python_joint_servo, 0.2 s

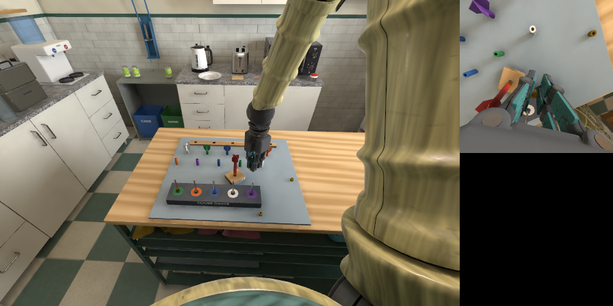R joints 152 8 -9 126 -7 -26 67, 579 -326 117, 0 -1 -100, -95 -30 0, 13. Torso joints 679. Base. Head -23 41. Camera 128 -33 635, 70 -29 -66, -38 -92 0
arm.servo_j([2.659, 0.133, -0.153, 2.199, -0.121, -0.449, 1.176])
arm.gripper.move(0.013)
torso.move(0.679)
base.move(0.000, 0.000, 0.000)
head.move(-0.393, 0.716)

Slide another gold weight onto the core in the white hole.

arm.servo_j([2.717, 0.115, -0.067, 2.244, -0.160, -0.477, 1.107])
arm.gripper.move(0.000)
